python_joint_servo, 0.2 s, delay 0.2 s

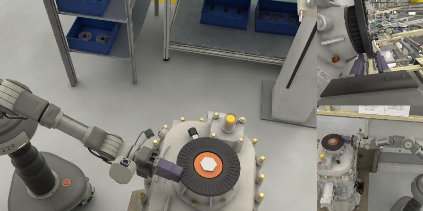R joints -16 56 24 62 -8 -25 78, 785 409 1341, 84 54 0, 0 0 100, 36. Torso joints 288. Camera 1128 120 2308, -49 32 -81, 55 84 0
arm.servo_j([-0.271, 0.982, 0.411, 1.079, -0.142, -0.434, 1.360])
arm.gripper.move(0.036)
torso.move(0.288)

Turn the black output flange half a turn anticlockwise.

arm.servo_j([-0.435, 0.893, 0.302, 1.232, 0.107, -0.547, 1.243])
torso.move(0.289)
